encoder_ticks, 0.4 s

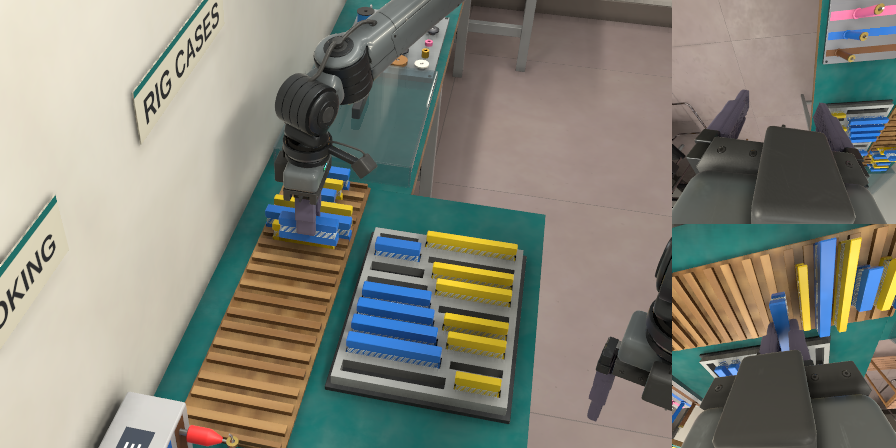R joints -32 -10 22 107 -11 -74 62, 200 -329 90, 0 -1 -100, -96 -26 0, 17. L joints 3 0 -5 99 -1 -102 6, 449 208 228, 0 0 -100, 0 -100 0, 94. Torso joints 685. Base. Camera 1081 187 953, -67 -36 -65, -48 88 1
1686,1936,2295,3268,1918,1208,2756,17,2085,2043,1992,3173,2040,885,2113,94,685,0,0,2048

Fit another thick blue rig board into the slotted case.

1635,2056,2011,3297,2110,1212,2873,0,2085,2043,1992,3174,2040,884,2113,94,684,0,0,2048
